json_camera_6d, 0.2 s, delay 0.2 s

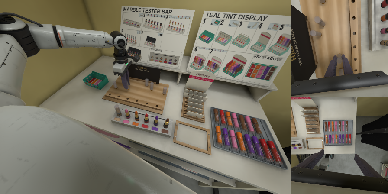R 438 68 210, 0 65 76, 88 36 -31, 128. L -117 -75 626, 0 65 76, -25 74 -63, 21. Base. Head 28 49. Camera 1335, 0 -65 -76
{"right": {"position": [0.438, 0.068, 0.210], "rotation": [0.471, -0.670, 0.574, 0.882, 0.358, -0.306], "gripper": 0.128}, "left": {"position": [-0.117, -0.075, 0.626], "rotation": [0.967, 0.195, -0.164, -0.255, 0.737, -0.627], "gripper": 0.021}, "base": [0.000, 0.000, 0.000], "head": [0.489, 0.862]}

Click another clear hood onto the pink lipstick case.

{"right": {"position": [0.438, 0.068, 0.210], "rotation": [0.471, -0.670, 0.574, 0.882, 0.358, -0.306], "gripper": 0.128}, "left": {"position": [-0.107, -0.042, 0.548], "rotation": [0.967, 0.195, -0.165, -0.255, 0.733, -0.630], "gripper": 0.010}, "base": [0.000, 0.000, 0.000], "head": [0.489, 0.862]}
